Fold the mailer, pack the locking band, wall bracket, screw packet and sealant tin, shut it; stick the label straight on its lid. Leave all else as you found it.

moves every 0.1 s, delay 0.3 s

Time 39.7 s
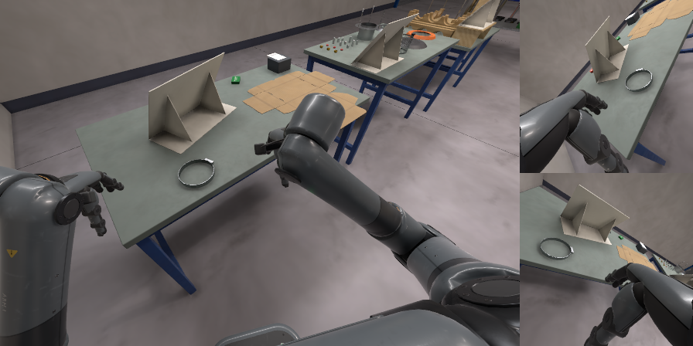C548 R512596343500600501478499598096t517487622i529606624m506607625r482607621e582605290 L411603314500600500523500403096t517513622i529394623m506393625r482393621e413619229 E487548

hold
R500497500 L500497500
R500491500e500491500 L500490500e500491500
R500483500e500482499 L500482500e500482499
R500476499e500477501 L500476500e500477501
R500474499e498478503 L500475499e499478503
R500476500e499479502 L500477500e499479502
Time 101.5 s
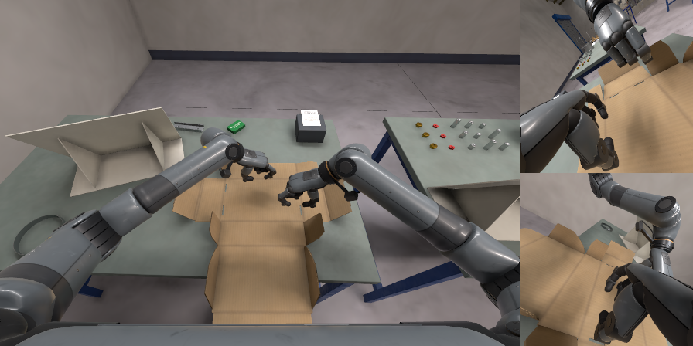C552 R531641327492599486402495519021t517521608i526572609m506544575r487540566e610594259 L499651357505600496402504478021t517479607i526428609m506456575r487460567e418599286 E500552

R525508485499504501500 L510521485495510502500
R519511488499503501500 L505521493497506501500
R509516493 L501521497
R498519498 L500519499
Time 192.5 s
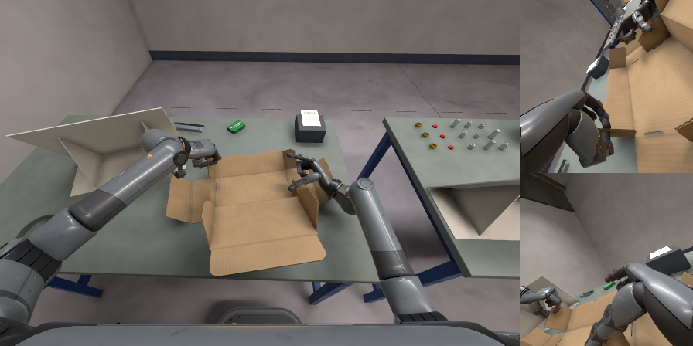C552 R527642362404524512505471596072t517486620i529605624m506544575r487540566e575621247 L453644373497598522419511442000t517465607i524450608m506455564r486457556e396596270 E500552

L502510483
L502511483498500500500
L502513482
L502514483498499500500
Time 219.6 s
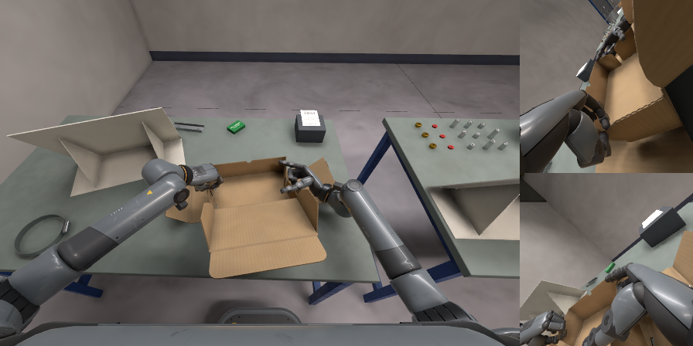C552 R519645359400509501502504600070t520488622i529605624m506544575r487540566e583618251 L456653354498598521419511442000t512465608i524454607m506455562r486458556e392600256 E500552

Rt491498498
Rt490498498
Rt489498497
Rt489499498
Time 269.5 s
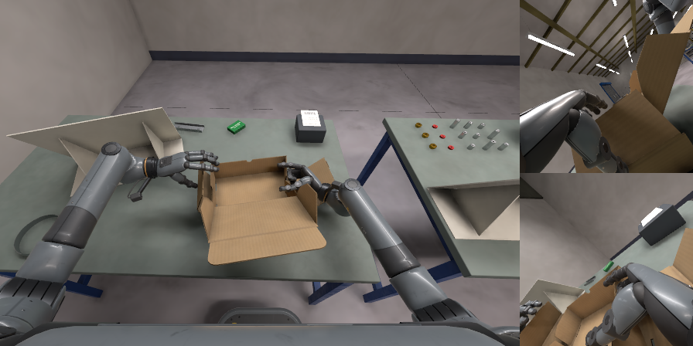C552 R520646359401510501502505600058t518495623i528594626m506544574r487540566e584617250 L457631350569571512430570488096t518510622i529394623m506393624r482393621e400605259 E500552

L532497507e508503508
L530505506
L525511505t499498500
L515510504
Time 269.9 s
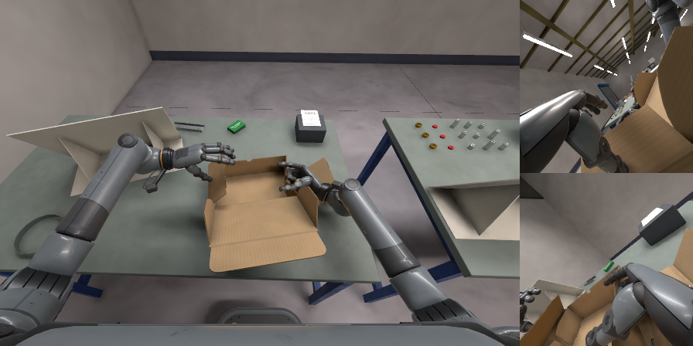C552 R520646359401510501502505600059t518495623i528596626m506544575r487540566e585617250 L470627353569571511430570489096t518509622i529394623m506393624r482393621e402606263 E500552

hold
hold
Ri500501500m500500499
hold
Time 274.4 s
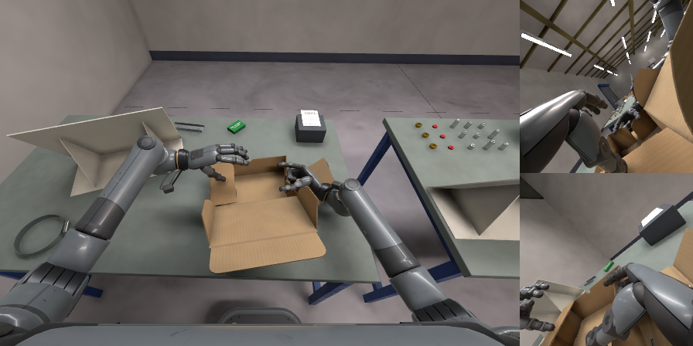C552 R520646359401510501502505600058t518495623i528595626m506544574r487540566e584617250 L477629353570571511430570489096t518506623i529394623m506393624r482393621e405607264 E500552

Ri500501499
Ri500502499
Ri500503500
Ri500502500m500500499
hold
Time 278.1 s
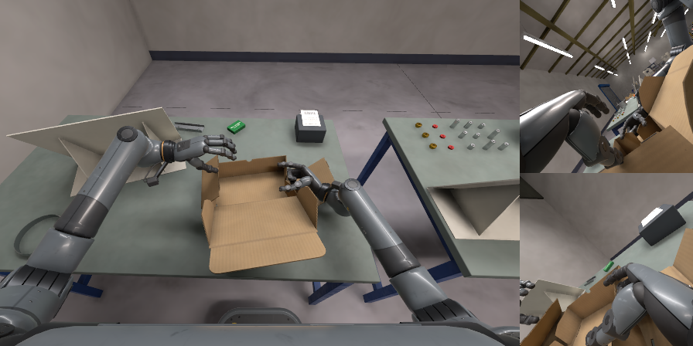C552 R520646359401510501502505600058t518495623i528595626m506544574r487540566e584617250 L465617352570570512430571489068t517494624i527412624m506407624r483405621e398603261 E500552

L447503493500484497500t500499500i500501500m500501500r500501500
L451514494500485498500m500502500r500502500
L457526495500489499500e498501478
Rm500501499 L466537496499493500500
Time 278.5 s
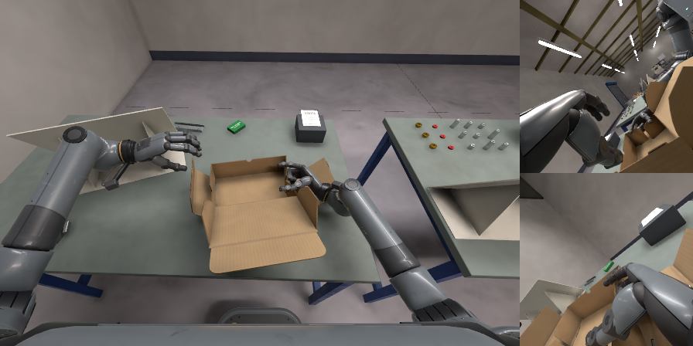C552 R520646359401510501502505600057t518495623i528594626m506543575r487540566e584617250 L442613349570568522435574480062t517491624i527415624m506411624r484412621e392601247 E500552

L474544497499495500500
L488550499
Ri500499501 L500552502
L505536503500500501500
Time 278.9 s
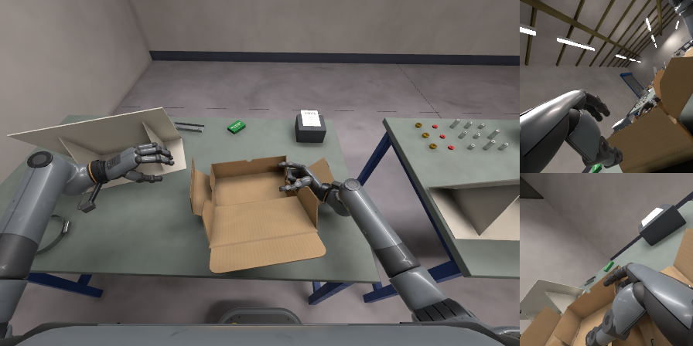C552 R520646359401510501502505600057t518495623i528594626m506544575r487540566e584617250 L424625346567567533440574471062t517492624i527415624m506413624r484414621e393603241 E500552

L504515502
hold
Ri500499500
Ri500500499
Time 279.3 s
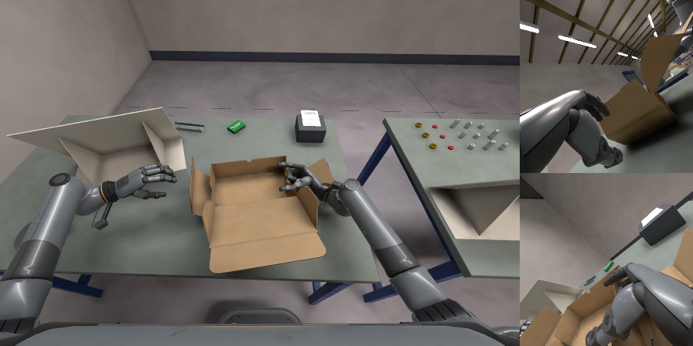C552 R520646359401510501502505600058t518495623i528594626m506544574r487540566e584617250 L423642345567566534441575470062t517492624i527415624m506414624r484414621e397607243 E500552

Ri500501499 L500501502
Ri500503499
Rm500499501
Ri500502500
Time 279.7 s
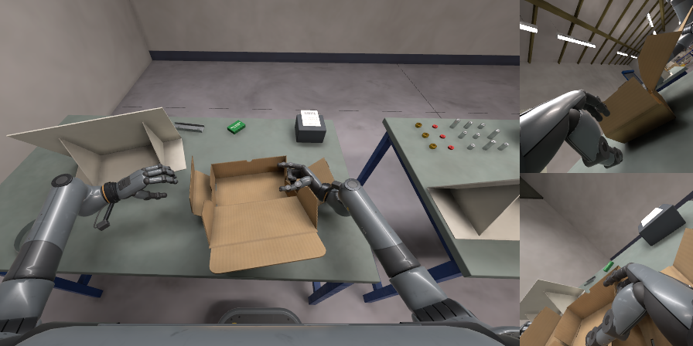C552 R520646359401510501502505600058t518495623i528594626m506544574r487540566e584617250 L423642345566567534440574470062t517492624i527415624m506414624r484414621e397607243 E500552

hold
Ri500500501
Ri500499500
Rm500500499
Ri500499499
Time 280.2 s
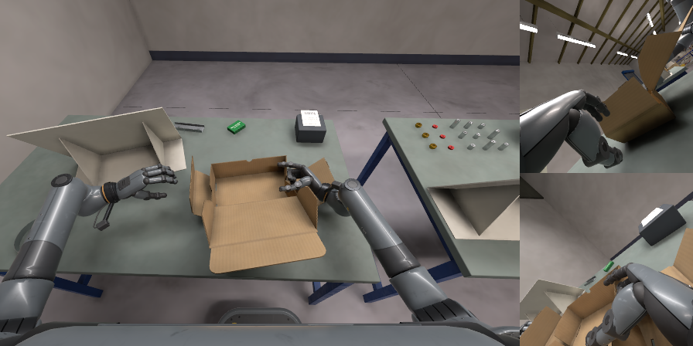C552 R520646359401510501502505600059t518495623i528596626m506543576r487540566e584617250 L423642345566567534440574470062t517492624i527415624m506414624r484414621e397607244 E500552

Ri500502499
Ri500502500
hold
hold
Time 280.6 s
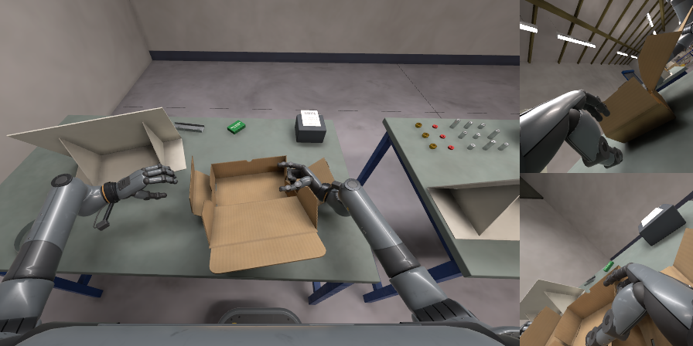C552 R520646359401510501502505600058t518495623i528595626m506544575r487540566e584617250 L423642345566567534440574470062t517492624i527415624m506414624r484414621e397607244 E500552

Ri500499500m500501500
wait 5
Rm500499500
hold
hold
hold
Ri500499500
hold
hold
hold
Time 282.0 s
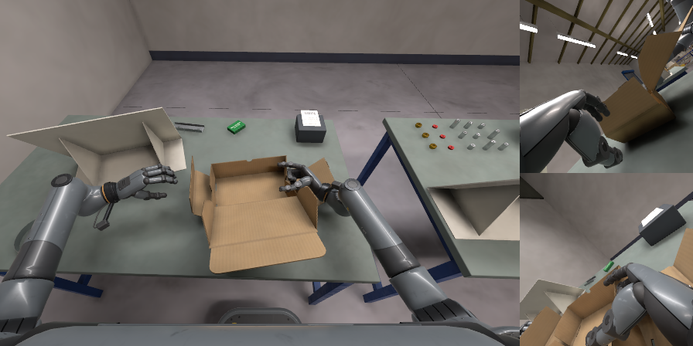C552 R520646359401510501502505600057t518495623i528594626m506544575r487540566e584617250 L423642345566567534440574470062t517492624i527415624m506414624r484414621e397607244 E500552

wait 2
Ri500499500
hold
Rm500501500
Ri500499501
Rt487499498
hold
Rm500500501
Ri500499500
Ri500500499
Ri500501499
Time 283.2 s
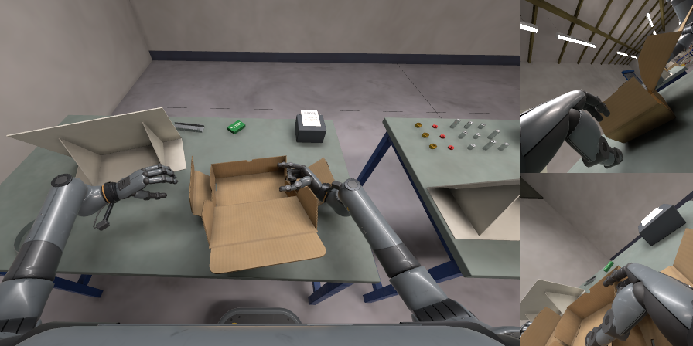C552 R520646359401510501502505600058t518495623i528594626m506544575r487540566e584617250 L423642345566567534440574470062t517492624i527415624m506414624r484414621e397607243 E500552

hold
Ri500502500m500499500
hold
Rm500499499
hold
Rm500500499
hold
Ri500499500
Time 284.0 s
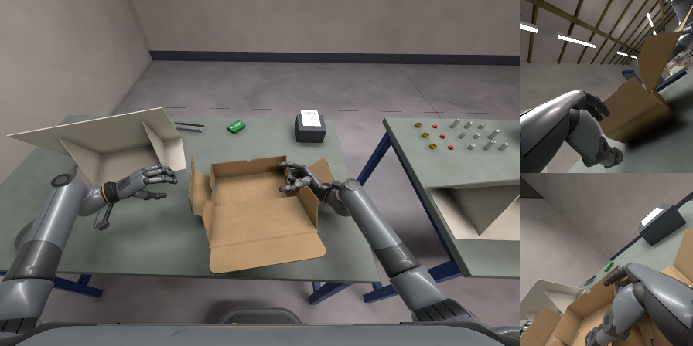C552 R520646359401510501502505600058t518495623i528594626m506544575r487540566e584617250 L423642345566567534440574470062t517492624i527415624m506414624r484414621e397607243 E500552

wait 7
Rm500501500
hold
hold
hold
hold
hold
hold
Rm500499500
hold
Rm500499501
hold
hold
Ri500499500
Rm500501500
hold
Rm500501499
hold
hold
hold
hold
hold
Rm500499500
hold
hold
Ri500499500
Ri500499501
hold
hold
Rm500500501
Ri500499500
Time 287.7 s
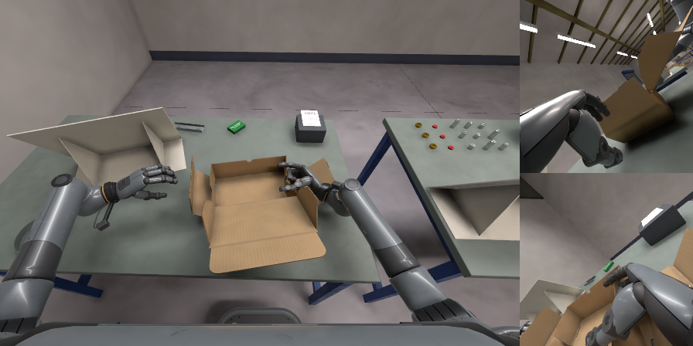C552 R520646359401510501502505600058t518495623i528594626m506543575r487540566e584617250 L423642345566567534440574470062t517492624i527415624m506414624r484414621e397607243 E500552

Ri500501499
hold
Ri500502499
Ri500502500m500501499
hold
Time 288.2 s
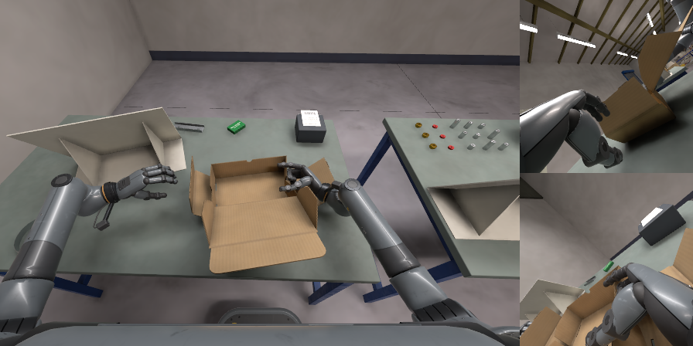C552 R520646359401510501502505600058t518495623i528594626m506543576r487540566e584617250 L423642345566567534440574470062t517492624i527415624m506414624r484414621e397607244 E500552

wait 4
Rm500499500
hold
hold
Ri500501500
hold
hold
hold
Rm500500501
Ri500501499
L502501502
L518501504500506501500e500499508
L539501506502514501500e504500520
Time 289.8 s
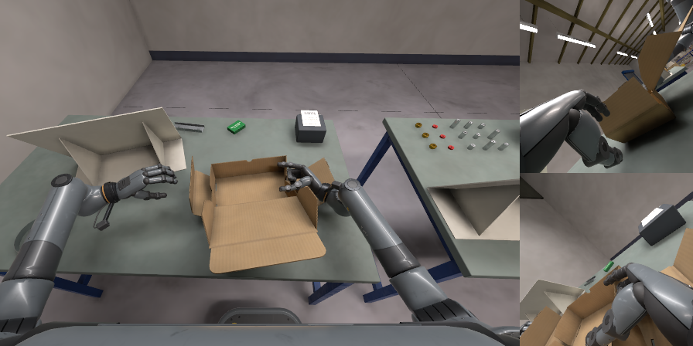C552 R520646359401510501502505600059t518495623i528596626m506543575r487540566e584617250 L423642345566567534440574470062t517492624i527415624m506414624r484414621e397607244 E500552

Ri500501500m500500499 L551500508503518502500
Ri500500501 L553500508502518502500
L550499507502514503500
Ri500498500 L547499507502508504500
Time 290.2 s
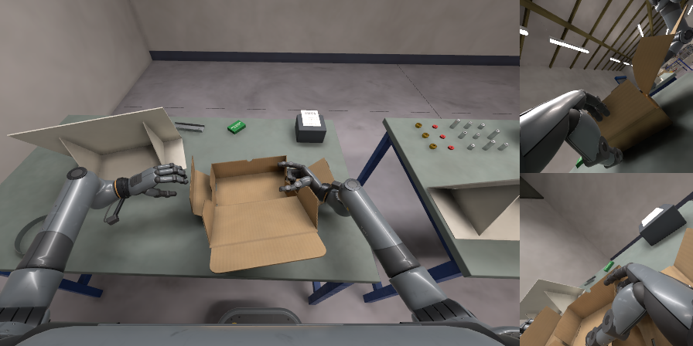C552 R520646359401510501502505600059t518495623i528597625m506544576r487540566e584617250 L437642346570567524435574483062t517492624i527415624m506414624r484414621e399608251 E500552

Ri500498500 L538499506503503508500
L527501506502499512500i500499501e496498499
Ri500501500 L517505504501498515500
Rm500501500 L511507503501498517500
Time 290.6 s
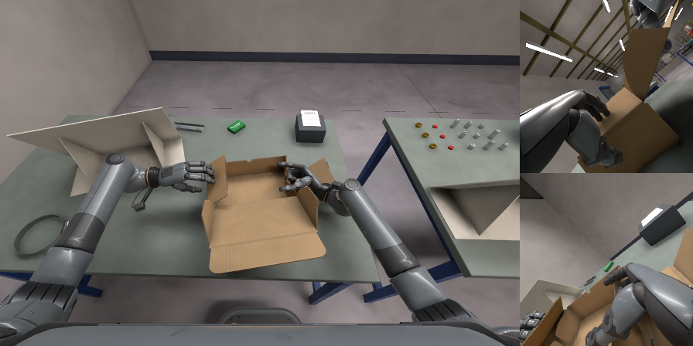C552 R520646359401510501502505600058t518495623i528595626m506544575r487540566e584617250 L456642349568571517428569495062t517492624i527415624m506414624r484414621e404609257 E500552

L508507503501497518500
L507508503502497518500
L506509504502497519500
L506509504502497518500i500500499
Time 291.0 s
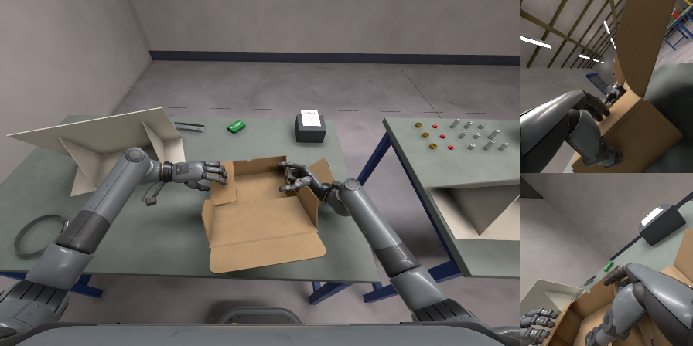C552 R520646359401510501502505600059t518495623i528596626m506544575r487540566e584617250 L461644350548586520413550493063t517492624i527414625m506414624r484414621e400606257 E500552

L504506503502498512500i500501499
Rm500500501
Rm500499501 L501503502
hold
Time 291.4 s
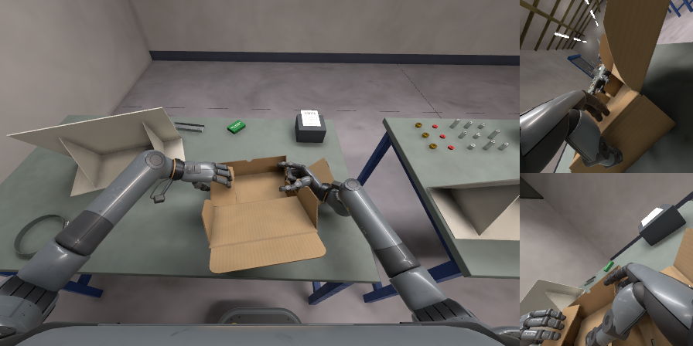C552 R520646359401510501502505600059t518495623i528596626m506544575r487540566e584617250 L462647350525594524404528491063t517492624i527414624m506414624r484414621e397603258 E500552

Ri500501500
hold
Li500501501
Rm500500499
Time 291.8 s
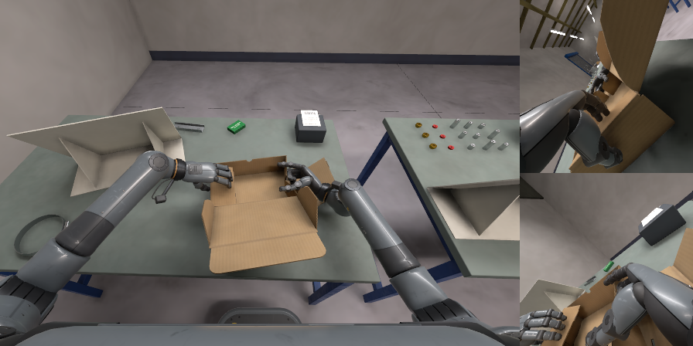C552 R520646359401510501502505600059t518495623i528597626m506543576r487540566e584617250 L462647350525594524404528491063t517492624i527414624m506414624r484414621e397603258 E500552

L500503503501499502500t500497500m500503500r500503500
L500506503505499505500t500495500m500505500r500505500
L499508503510498507500i500499500m500505500
Ri500501499 L499508504512498508500t500496500m500505500r500505500
L499509504512498509500t500496500i500499500m500505500r500505500
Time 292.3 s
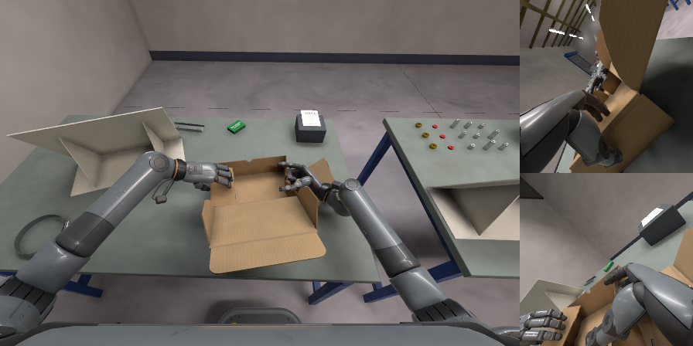C552 R520646359401510501502505600060t518495623i528598626m506544575r487540566e584617250 L462648351522594528404525491059t517490624i527414625m506416624r484416621e397603257 E500552

Rt486499498 L499508504512497508500t500496500m500505500r500505500
Rm500501500 L499507504512497507500t500496500m500499500r500505500
Ri500501500 L498507504512497506500t500496500i500499500r501506500
L498507504511498506500r501506500
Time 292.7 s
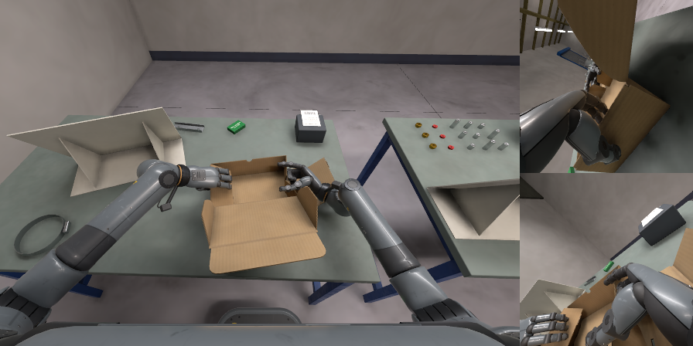C552 R520646359401510501502505600059t518495623i528597625m506544575r487540566e584617250 L461650352510589545401515492053t517485624i527412625m506421625r485422621e396605251 E500552

Ri500499500 L498506504508498505500t500497500r501506500
L498505503504498503500t500497500i500500499r501506500
Ri500498500m500499500 L498505503503499502500t500497500i500501500r501506500
Ri500499501 L498505503503499502500t500497500i500501500r501506500
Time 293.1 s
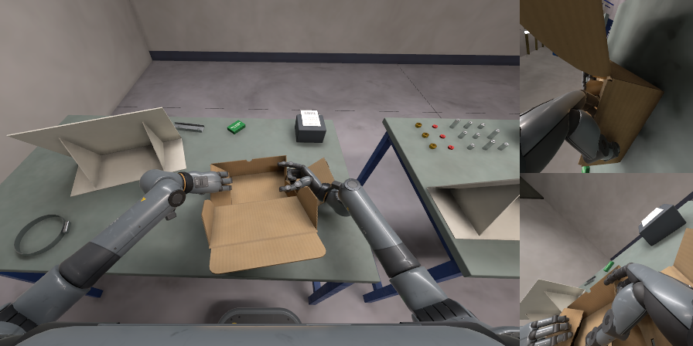C552 R520646359401510501502505600060t518494623i528597625m506544575r487540566e584617251 L460652353501581559401508490051t517482624i528410625m506419624r485430621e398607246 E500552

Ri500499501 L497504503501499502500t500497500r500501499
Rt487500498i500498501 L497504503t500497500
L496504504t500497500
L496503504t500497500r500501500
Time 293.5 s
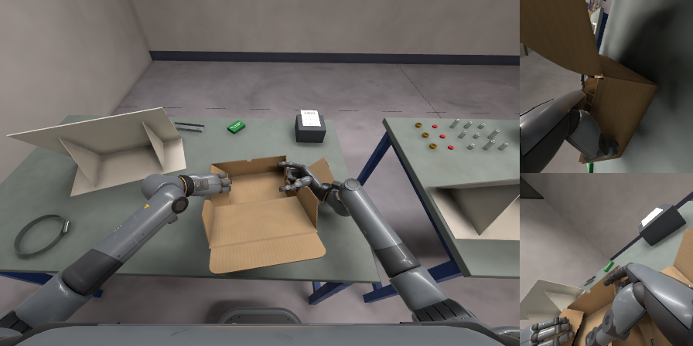C552 R520646359401510501502505600059t518494623i528596626m506544575r487540566e584617250 L459653354498578562401506489048t517478624i528410624m506419624r486433622e398608245 E500552

Ri500499500 L497502503t500497500r500501500
Ri500500499 Lt500497500r500501500
Ri500501500 L498501503t500497500r500501500
Lt500497500
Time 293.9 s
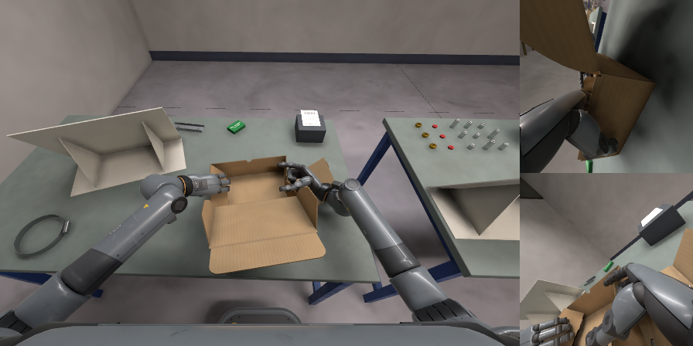C552 R520646359401510501502505600058t518495623i528595626m506543575r487540566e584617250 L458653354498578562401506489044t517474624i528410624m506419624r485431621e398608245 E500552

Rm500501501
Lt499498500
L498501502t499498500
Ri500500499 Lt500497500
L499502503t500497500
Ri500501499 Lt500497500
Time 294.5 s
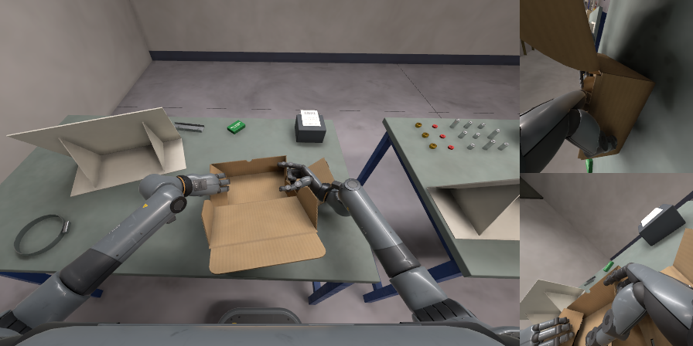C552 R520646359401510501502505600059t518495623i528596626m506544575r487540566e584617250 L457653354498578562401506489040t517471624i528410624m506419624r485430622e397607244 E500552

Ri500502500 Lt500497500
Ri500501500m500499499 Lt500497500
Lt501492497i499507500m500503499r499490499
Ri500499500 Lt503479491i499516500m500508499
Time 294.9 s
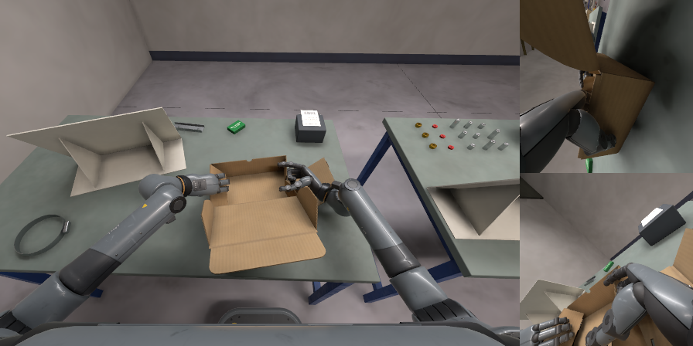C552 R520646359401510501502505600059t518495623i528596625m506544576r487540566e584617250 L457653354498578562401506489037t517467624i528409624m506419625r485430622e397607245 E500552

Lt504467483i498524498m500512497
Ri500499500 Lt503475488i499516499m500509498
Lt504479490r500503500
Ri500499501 L505499502t505478489i499513499m500507499r500505500
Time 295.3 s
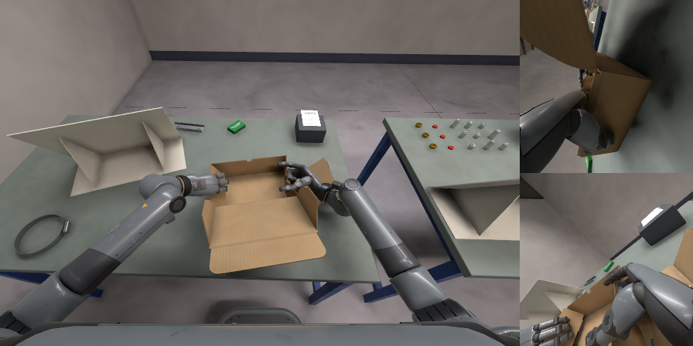C552 R520646359401510501502505600059t518494622i528596626m506544575r487540566e585617250 L457654354497579562401505489024t517460621i527418625m506423624r485421621e398607244 E500552

R503513497i500499501 Lt506474486i499515498m500508498
Ri500498501 Lr500497500
Lt506471485i499517497m500511497r500504500
Ri500498500 Lt506472486i499517497r500505499
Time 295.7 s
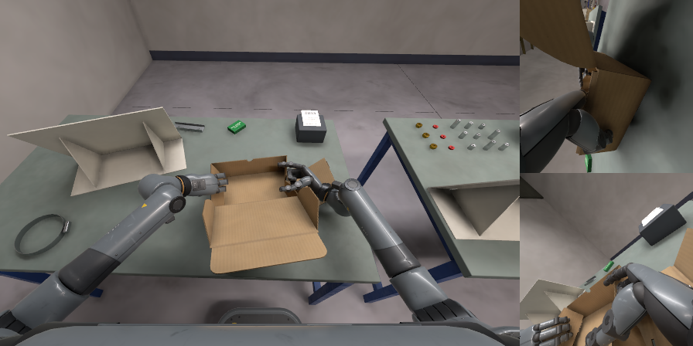C552 R520646359401510501502505600060t518494622i528596626m506544575r487540566e585617250 L457654354497579562401505489021t516459621i527420625m506424624r485425621e398607244 E500552

Li499517497
Ri500499500 Lr500497500
hold
hold
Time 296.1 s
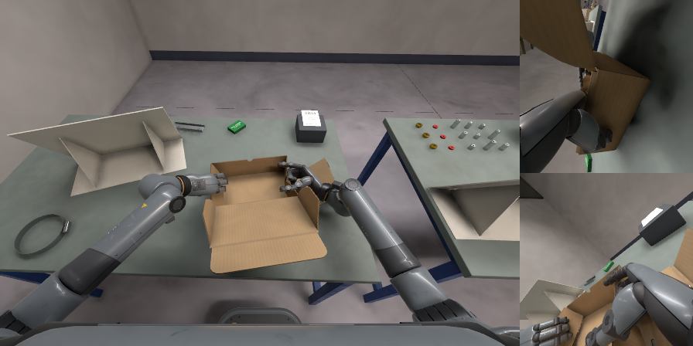C552 R520646359401510501502505600059t518494622i528595626m506544575r487540566e585617250 L456654354497579562401505489019t515458621i527421625m506425624r485428620e398607244 E500552

Lr500504500
R502513497i500499500 L504500501
hold
Rm500501500 Lt507473486m500511497r500496500
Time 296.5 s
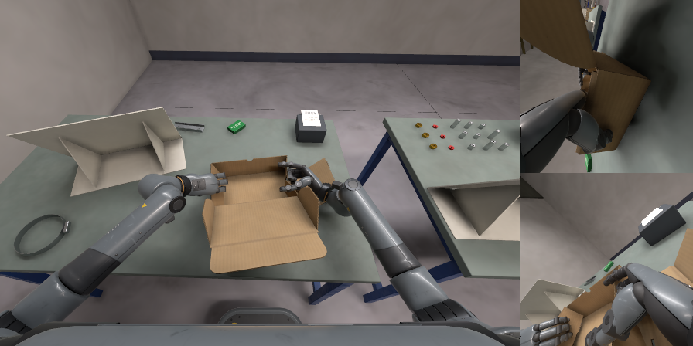C552 R520646359401510501502505600059t518494622i528596626m506544575r487540566e585617250 L456654354497579562401505488019t515458621i527421625m506425624r485425621e398607244 E500552

L505499501
hold
Lr500503500
Rm500500501
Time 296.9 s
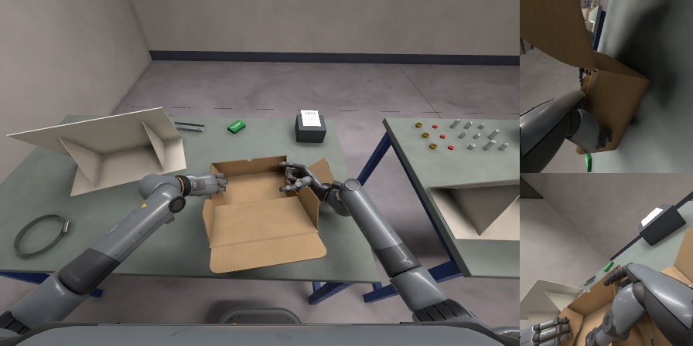C552 R520646359401510501502505600059t518494622i528595626m506544575r487540566e585617250 L456654354497579562401505488019t516458621i526421625m506425624r485425621e398607244 E500552

Lr500505499
Lt507473486r500497500
Ri500499500
hold
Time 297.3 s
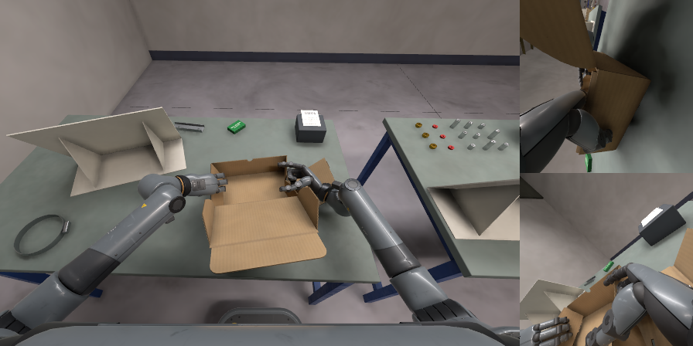C552 R520646359401510501502505600059t518494622i528595626m506544575r487540566e585617250 L456654354497579562401505488019t516458621i526421625m506425624r485428620e398607244 E500552

Li499516497r500503500
Ri500499501m500499500
Ri500498501
Li499516497r500497501
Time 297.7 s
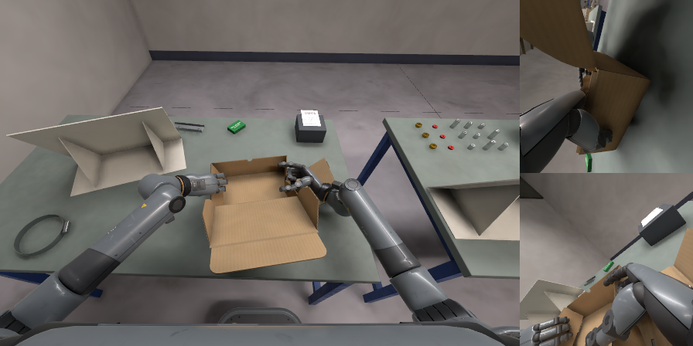C552 R520646359401510501502505600059t518494622i528595626m506544575r487540566e585617250 L456654354497579562401505489019t516458621i526421625m506425624r485425620e398607244 E500552

hold
Ri500498500
Ri500499500m500501500
Lt507473487i499516497r500502499
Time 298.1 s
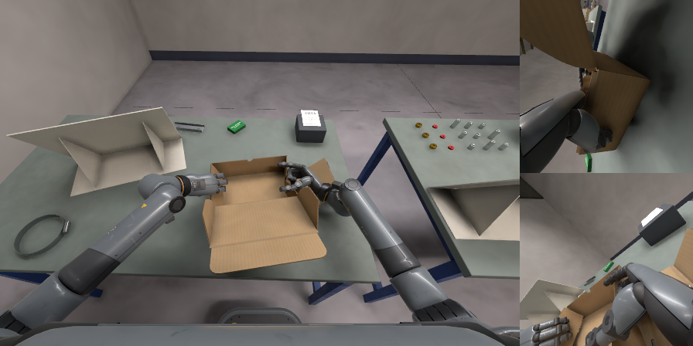C552 R520646359401510501502505600059t518494622i528595626m506543575r487540566e585617250 L456654354497579562401505489019t516458621i526421624m506425624r485425621e398607244 E500552

hold
hold
Ri500499500
Ri500500499m500500499
Ri500501500
Ri500501500
Ri500500501m500499500
Ri500498500
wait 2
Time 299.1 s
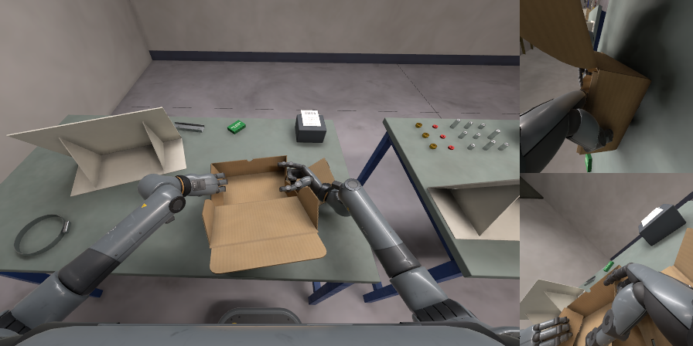C552 R520646359401510501502505600060t518494622i528597626m506544575r487540566e585617250 L456654354497579562401505489019t516458622i526421624m506426624r485426620e398607244 E500552

hold
hold
Rm500501500
Ri500499501
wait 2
Lt506474487i499516497
R502513497i500498500
Ri500499500
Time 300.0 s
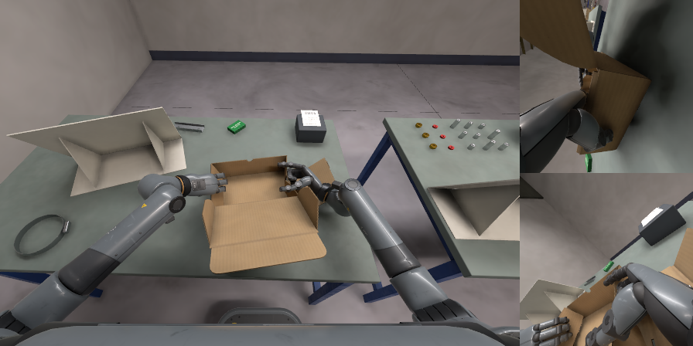C552 R520646359401510501502505600060t518494622i528596626m506544575r487540566e585617250 L456654354497579562401505489019t516458622i526421624m506426624r485426620e398607244 E500552

hold
hold
Rm500499500
Ri500499500
Ri500500499
Ri500501500
Ri500501500
hold
Ri500499500
Ri500499500
hold
Ri500499500m500501500
Lt506475488i500516497m499510497
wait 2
Ri500499501m500500501 Lt506473487i499517496m499512496r500505500
Li499517496m499512496
Li500517496m499512496r500505499
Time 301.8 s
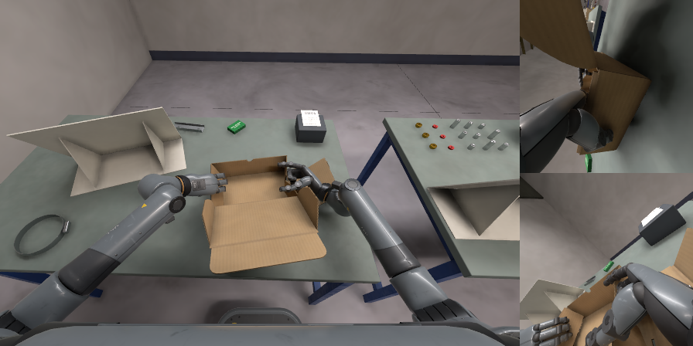C552 R520646359401510501502505600059t518494622i528595626m506544575r487540566e585617250 L456654354497579562401505489018t516459622i526422624m506426624r485426620e398607244 E500552

Lt506472486i500517496m499512496r500497501
Ri500498500 Li500516497m499511497r500496501
Ri500499500m500500499 Li500516497m499511497
hold
